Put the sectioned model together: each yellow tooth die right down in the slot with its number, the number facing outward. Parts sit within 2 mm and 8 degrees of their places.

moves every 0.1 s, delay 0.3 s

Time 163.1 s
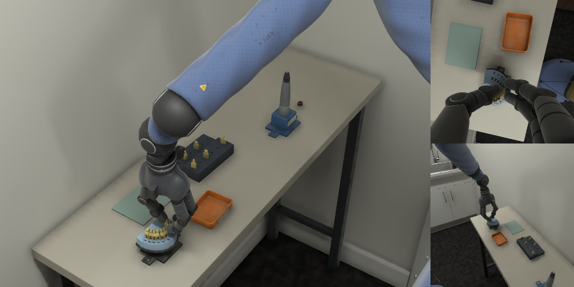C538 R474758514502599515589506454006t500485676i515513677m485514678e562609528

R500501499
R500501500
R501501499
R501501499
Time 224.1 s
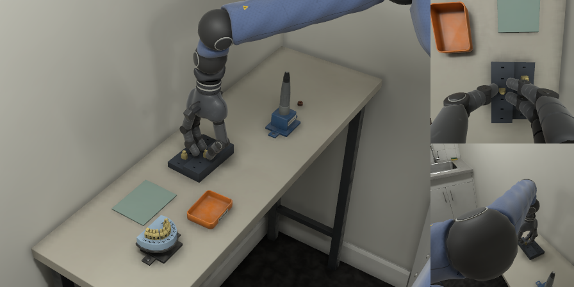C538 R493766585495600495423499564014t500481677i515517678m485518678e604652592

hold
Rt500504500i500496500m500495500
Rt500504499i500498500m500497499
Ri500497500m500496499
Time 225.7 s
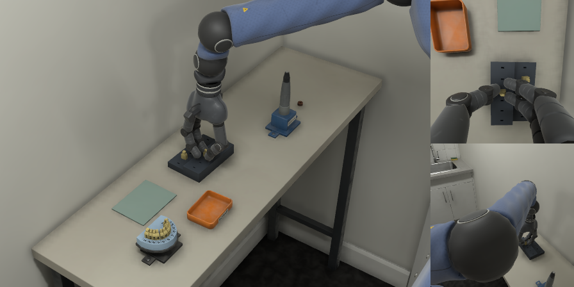C538 R493767584494600495423499564007t500485677i515512677m485515678e604652592

hold
hold
R500496499
R500493499
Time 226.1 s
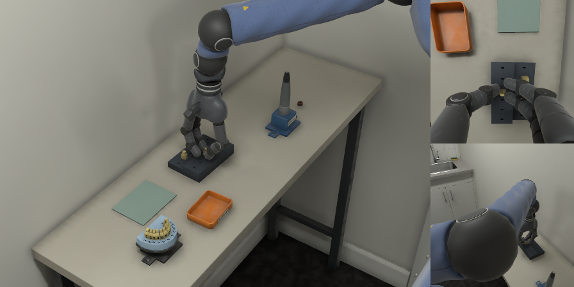C538 R493766584494600495423499564007t500485677i515512677m485515678e604652592

R500486498e499493497
R500479498499498500500e499489495
R500476497499489500500
R499478496500479500500
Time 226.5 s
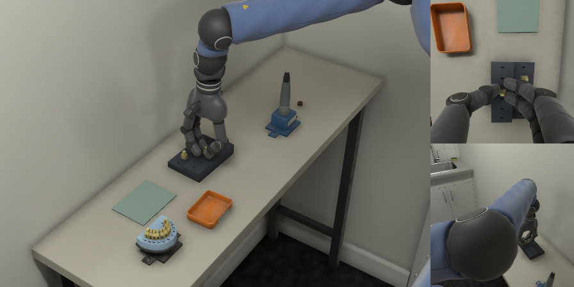C538 R493765585495600495423499564007t500485677i515512677m485515678e604650591

R497481492500473500500
R495484489500470499500e488483487
R495488486500469499500e485483485
R495489484500469500500e486485486
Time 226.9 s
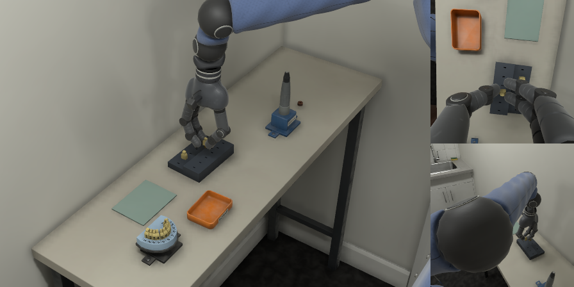C538 R493756584495600494414499551007t500485677i515512677m485515678e605645589

R495492483500469500500
R494493483500469500500
R494495482500469500500
R494495481500469499500e482487482
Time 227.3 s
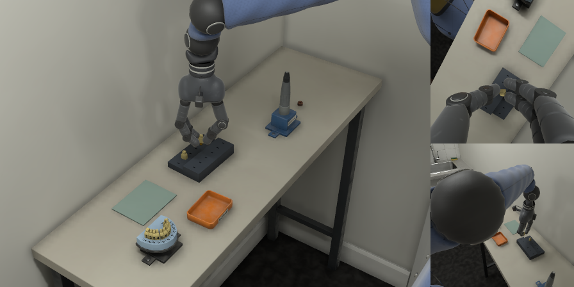C538 R491751578499600492400499501007t500485677i515512677m485515678e598636581

R494496482500469499500e481486480
R493496481500468500500e482487481
R494497482500468500500e483489482
R494497482500469500500e483489481
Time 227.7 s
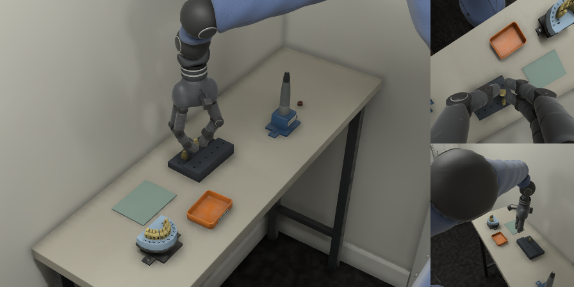C538 R488749571504600492411500455007t500485677i515512677m485515678e591629574

R494499481500469500500e483489480
R494498481500469500500
R494498481501469500500
R494498481501469500500
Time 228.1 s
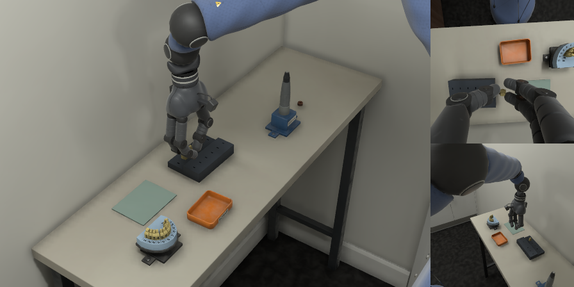C538 R485748563507600495442500419007t500485677i515512677m485515678e585623565

R494499482500469499500
R495500481500469499500e486495484
R494499481500469500500e489499489
R494498482501469500500e490497488
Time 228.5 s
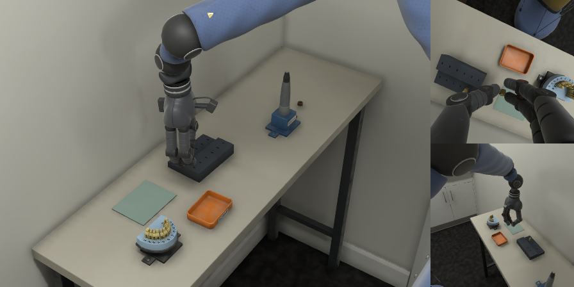C538 R483748556509600499486500401007t500485677i515512677m485515678e579618556

R494498482501469500500e490493483
R494499480500469500500e490490480
R495500480500469500500
R495499481501469500500
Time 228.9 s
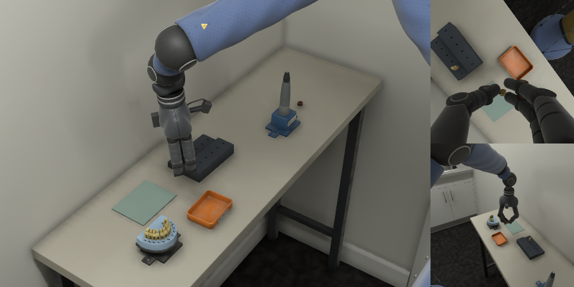C538 R480748548509599504533501406007t500485677i515512677m485515678e575615550

R495499482501469500500e494497490
R494499482500468500500e495502497
R495500483500469500500
R495500482500469500500
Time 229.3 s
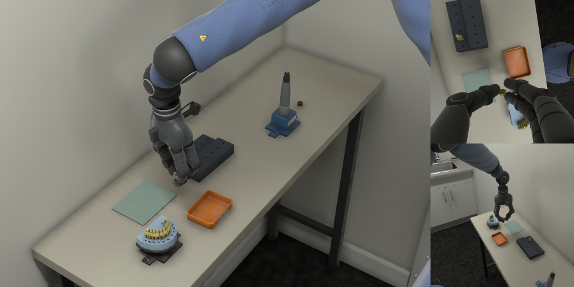C538 R477748541507599509573501431007t500485677i515512677m485515678e572610542

R495500480501469500500
R494501481501469501500
R494502482500469501500
R495503483500469500500e497494488
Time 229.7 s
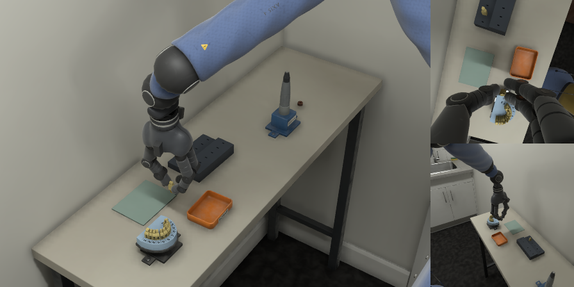C538 R475749535503599511594500467007t500485677i515512677m485515678e571609539

R495504483500469500500e496496490
R496506483500469500500e497505505
R496509487500470501500e498509511
R497513491500473501500
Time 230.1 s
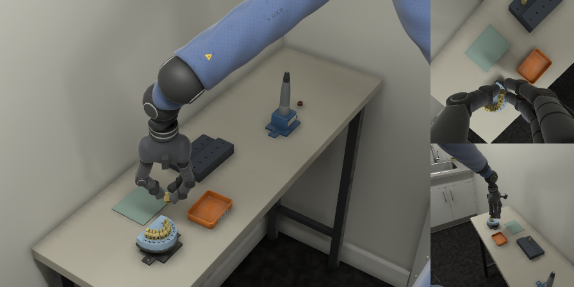C538 R472750526497599512598501520007t500485677i515512677m485515678e570605532

R499515494500484501500
R500514497500495500500
R500508499
hold
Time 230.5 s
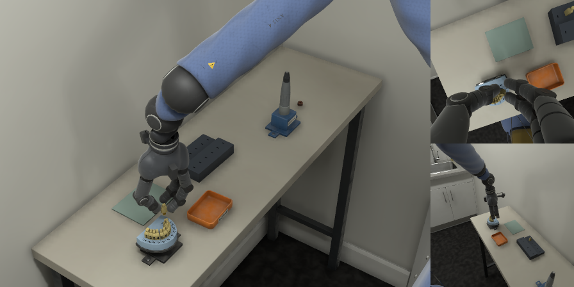C538 R470755522492599509581501558007t500485677i515512677m485515678e568607534

hold
hold
hold
R501500497499499501500
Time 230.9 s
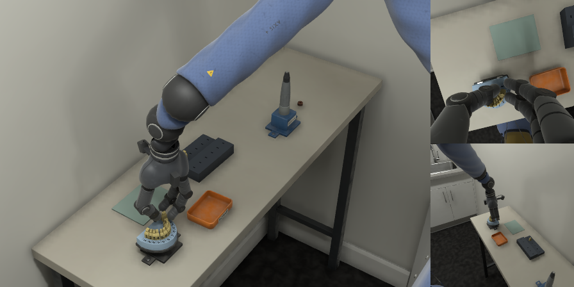C538 R470758521492599509580501559007t500485677i515512677m485515678e567608534

R501501497498498501500
R501501498499498501500
R501501498
R500501498
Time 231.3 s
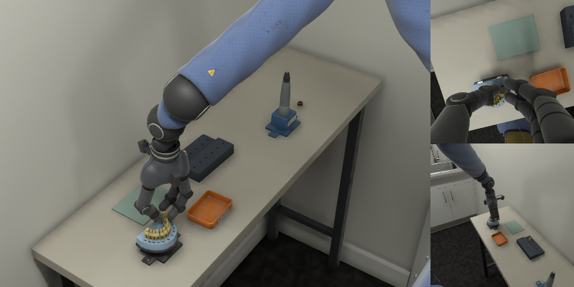C538 R471759521491599508580502560007t500485677i515512677m485515678e568609536

hold
R500501499
R500501499
hold
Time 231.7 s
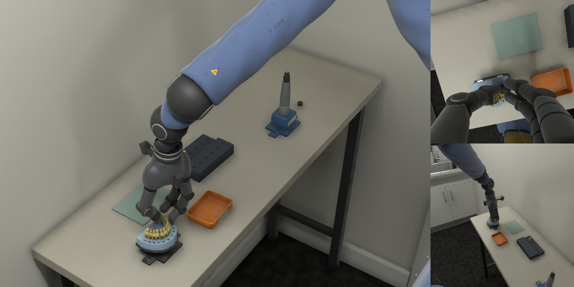C538 R471759521490599507579503561007t500485677i515512677m485515678e568609536

hold
R500500498
Rm500497499
Rt500501500m500499500
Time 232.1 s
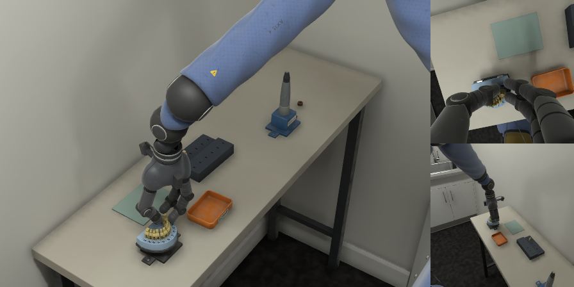C538 R471760521490599507579503561006t500485677i515512677m485515678e568609537

Rt500499500i500501500m500501500
R500500499t500498500i500503500m500502500
Rt500497500m500503500
hold
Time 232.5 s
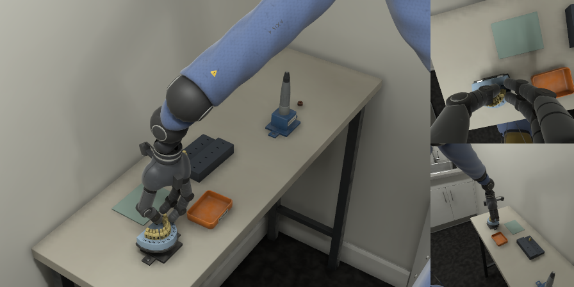C538 R471760521490599507579503561007t500484677i515512677m485516678e568609537

Rt500498500m500501500
Ri500502501
Ri500502501
Ri500502501
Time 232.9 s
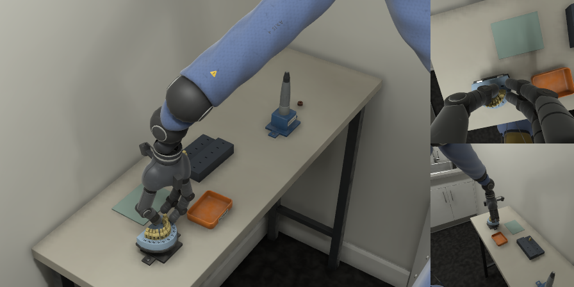C538 R471760521490599507579503561014t500481677i515516678m485519678e568610537

R500498498
R500495498499500500500i500501500
R500492499498501501500i500501500
R501489500495501502500
R503489501492502503500
R505491503488503504500
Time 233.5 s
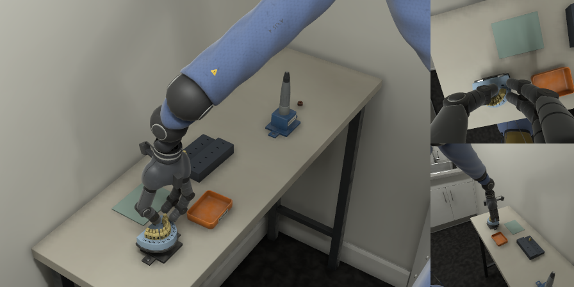C538 R471759521490599506579505561015t500481677i515517678m485519678e570609538

R505494503487503505500
R503497501492502504500
R501499499497500501500
hold
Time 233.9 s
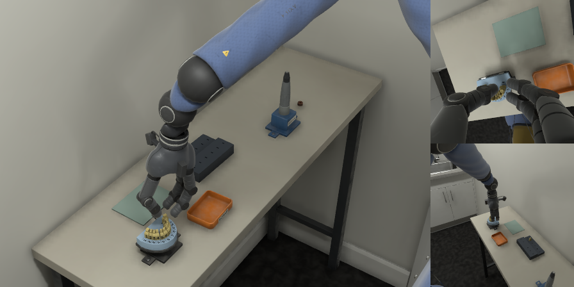C538 R472755522484598491581518556015t500481677i515518678m485519678e580612552

hold
R504498500
R508498501
R508498501e504498501
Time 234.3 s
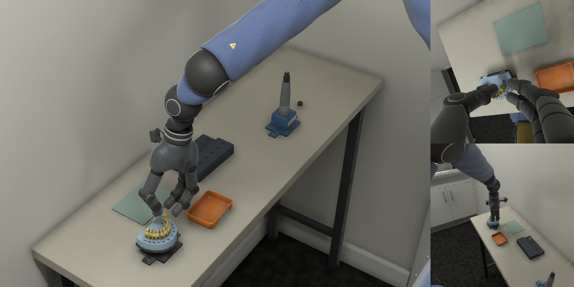C538 R472755521483598488581521555015t500481677i515518678m485519678e581614554

R506499500
R503500499
R501502498
R500503498
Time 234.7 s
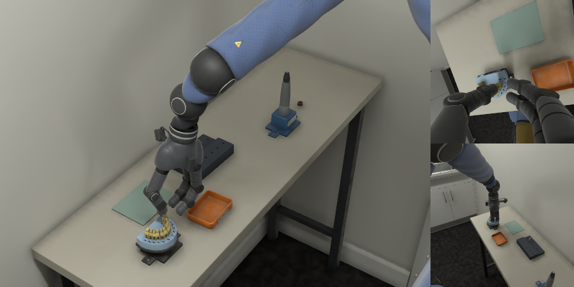C538 R476755522483598489581521555015t500481677i515518678m485519678e584612555

R499503499
R499503499
R500504499
R500506499
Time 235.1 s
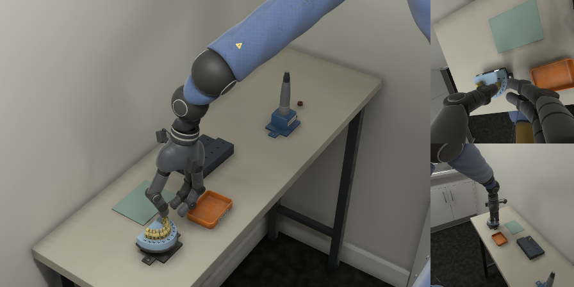C538 R476756522483598488581521555015t500481677i515518678m485519678e584613555

R500508499
R500508499
R501509499
hold
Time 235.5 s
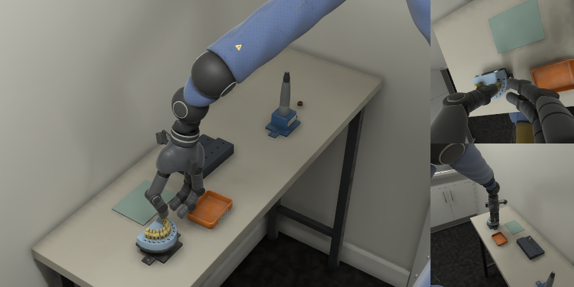C538 R475758522482598488580521555015t500480676i515518678m485519678e583614556

hold
R500493499501502499500
R501481500501506499500m500499500
R500479503501516499500t500503499i500497499m500496499e507491496
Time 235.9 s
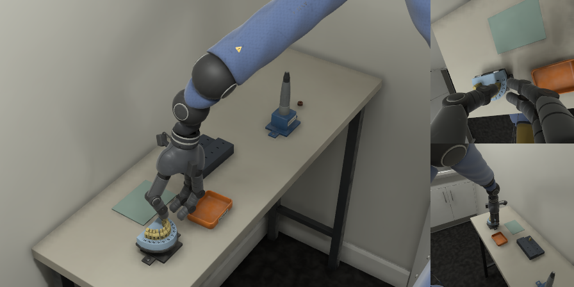C538 R475759522482598488580522555015t500481676i515518678m485519678e583615557

R501485508501526499500t500501500i500499500m500499500e504495498
R501492511501530499500e501500501
R501494514501531499500e499502501
R500496515501531499500e497503500
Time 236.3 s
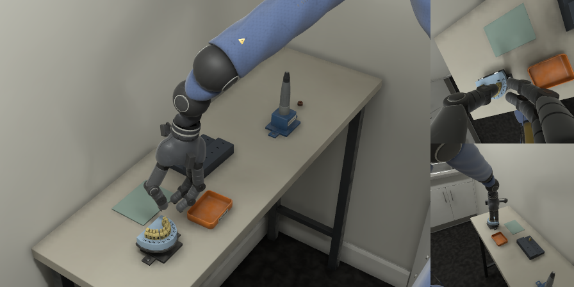C538 R476752525481598493591521535012t500482676i515516678m485517678e586611555

R500497514501531499500e494503499
R500497513502531499500
R500497513502531499500
R500498514501531499500
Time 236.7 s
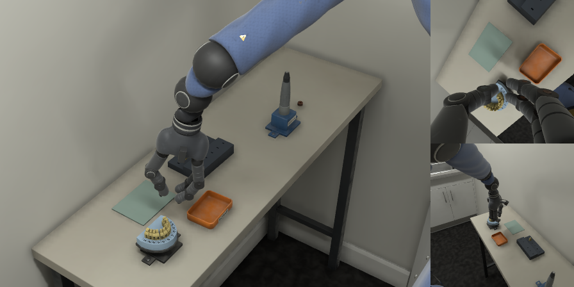C538 R476751532481598503598519490013t500481677i515517678m485517678e586612556

R500499515501531499500e489507498
R500499515501531499500e488506497
R500498514500531498500e488508498
R500498514500531498500e487510499
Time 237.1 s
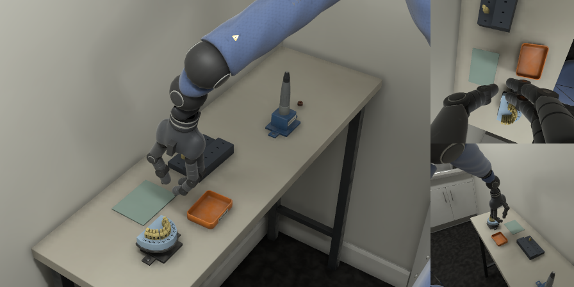C538 R476750539486598512583518447013t500481677i515517678m485517678e582614555

R500499515501530499500e487511499
R500499515501530499500e487511500
R500499515500531499500e487513501
R500499515500531498500e487514502
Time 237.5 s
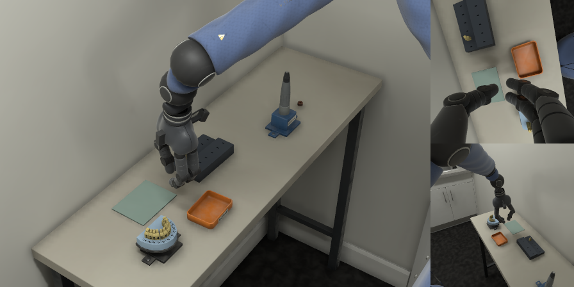C538 R477750546495598517550517415013t500481677i515517678m485517678e578617555

R500499515500531498500e487515503
R499499515500531499500e489515504
R500499515500531499500e490516505
R500499515500531499500e491517506
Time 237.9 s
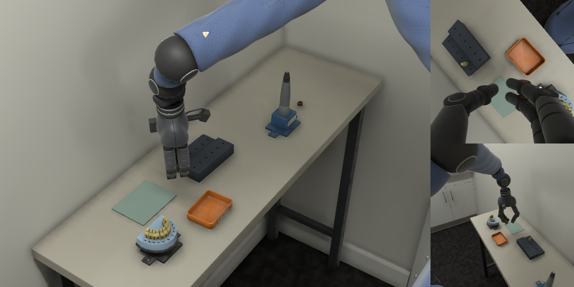C538 R477750553505599516506516401013t500481677i515517678m485517678e574622556

R500499515499530499500e492516506
R500500516499530499500e492511501
R500499516499531499500e493506498
R500498515500531500500e495510504
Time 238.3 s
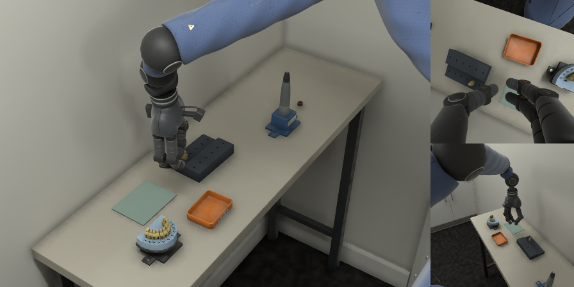C538 R477750560512599511460515409013t500481677i515517678m485517678e571628559

R501499516500531500500e496510505
R501501516499531500500e497508504
R501501516499530500500e499513509
R501501516499530500500e502517514
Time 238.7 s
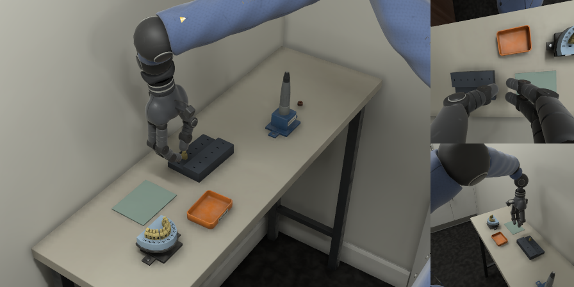C538 R478750568516599503423514437013t500481677i515517678m485517678e570630560

R501501516499531500500e503511510
R501501515499531501500e505509511
R501501514499530501500
R501503515499531501500
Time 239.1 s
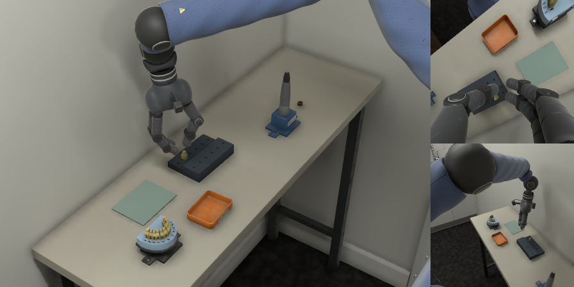C538 R478751575515599493403514479013t500481677i515517678m485517678e572634564

R501505516500531501500
R502507514500531501500e512516518
R501507512499531501500e513511515
R501508509499531501500e515516518
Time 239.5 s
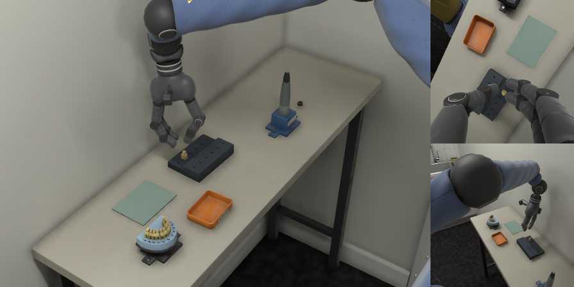C538 R478753582509599487404512525013t500481677i515517678m485517678e578642573

R501511507500530501500e516522521
R501514505500526501500e515524520
R501514502500520501500e511522516
R501508499500511501500e506515510
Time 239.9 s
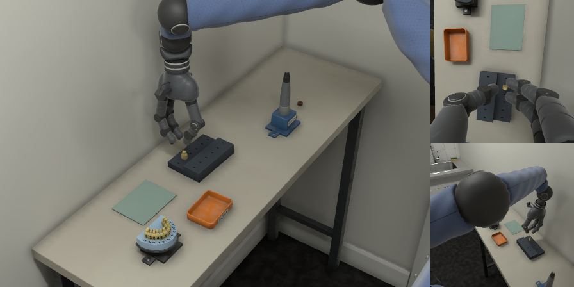C538 R479757587501599484426512566013t500481677i515517678m485517678e585647581

R500502498e501506503
Re498502500
hold
R500499499
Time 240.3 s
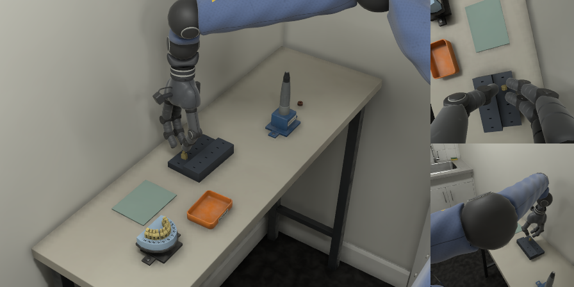C538 R479762588497599484439511579013t500481677i515517678m485517678e589652585

R500505499
R500511499
R500512499
R500510499
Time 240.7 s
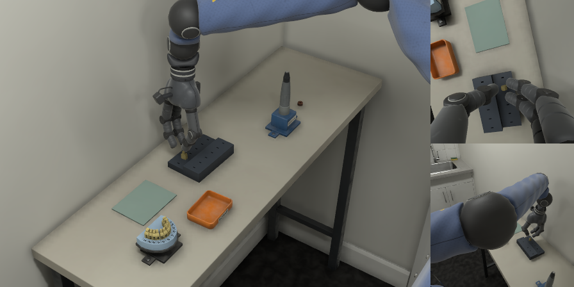C538 R479763588497599484439511579013t500481677i515517678m485517678e589653585

R501508499
R501506498
R500504498
R500503499
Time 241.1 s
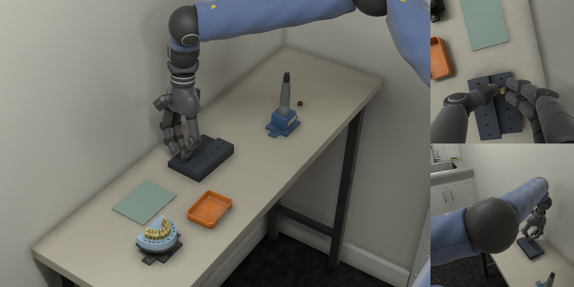C538 R479768588497599483439511578013t500481677i515517678m485517678e589656586

R500502499
R500501498
Rt500504500i500497500m500496500
Rt500503499i500498499m500498499
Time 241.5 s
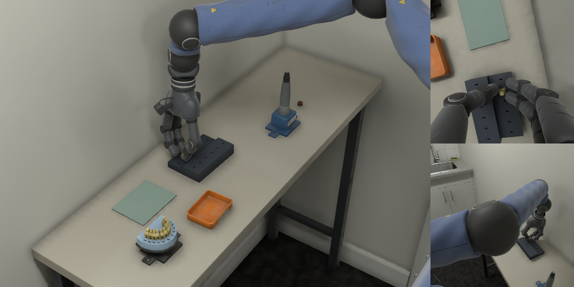C538 R479770588497599484439511579013t500481677i515517678m485517678e588658587

Rt500503499i500498499m500497499
Rt500503499i500498500m500497499
hold
Ri500499500
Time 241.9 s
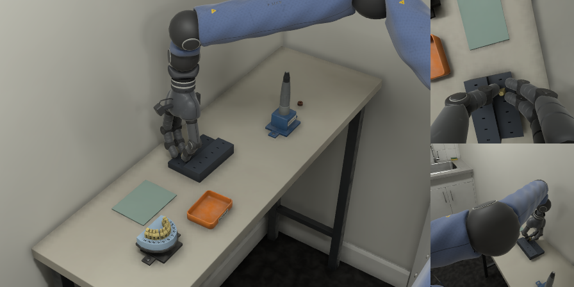C538 R479770588497599484439511579009t500483677i515515677m485516678e588658587

hold
R500498499t500503499m500496499
R500496499i500499500
R500495499
R500495499
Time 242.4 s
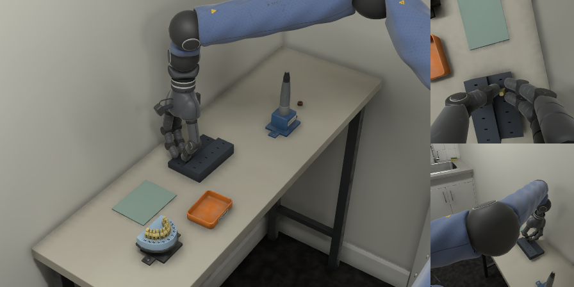C538 R479770588497599484439511578008t500484676i515513677m485516678e588658587

R500496498
Rt500503499
hold
hold
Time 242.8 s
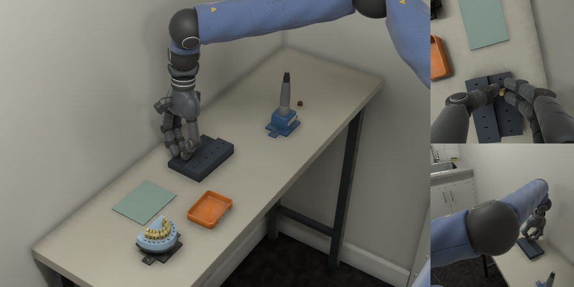C538 R479769588497599484439511579007t500484676i515512677m485516678e589657587

R501496499
R501493499
R500486499
R500479498500498500500e497488494
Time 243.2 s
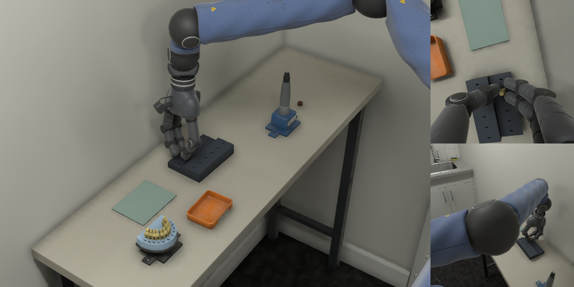C538 R479769588497599484439511579007t500484676i515512677m485516678e589657587

R499476497500490500500
R499478496500480500500
R498481494500474500500
R498484492500471500500e479480477
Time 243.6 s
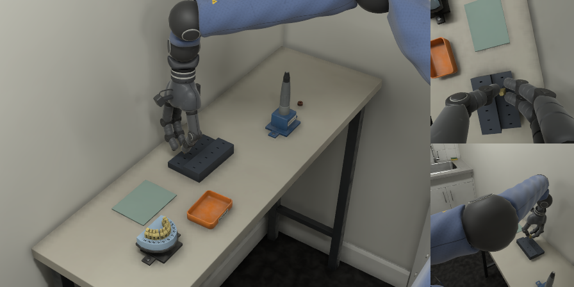C538 R479761588498599483434511574007t500484676i515512677m485516678e588651584

R498485489501469500500
R498486486501469500500
R498489484500469499500
R498491484500469499500
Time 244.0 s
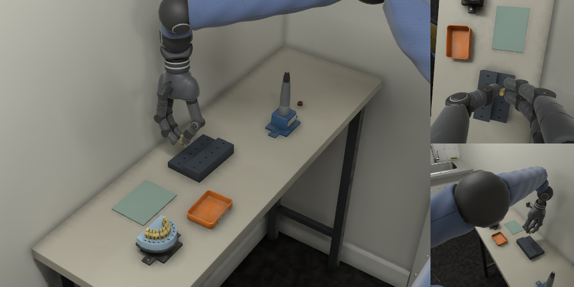C538 R478754585504599484409511540007t500484676i515512677m485516678e582642576

R498493483500469499500e479484473
R498493482500469499500e480483472
R497494481500469499500e482486473
R497495481500470500500e484492479
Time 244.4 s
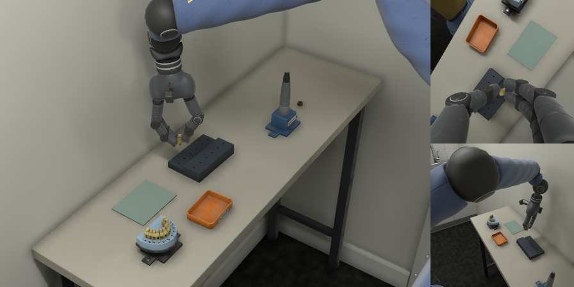C538 R478750579512598487401511494007t500484676i515512677m485516678e574633565

R498497482500470500500e486496484
R498497482500469499500
R497497481500469499500e488495483
R497498480500469499500e491497487
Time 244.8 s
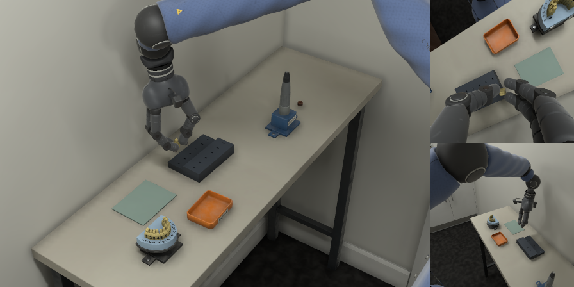C538 R476749571517598494414512450007t500484676i515512677m485516678e568628556

R498498481500469500500
R498498481500470500500e494494488
R499498480500470499500e495498492
R498499481501469499500
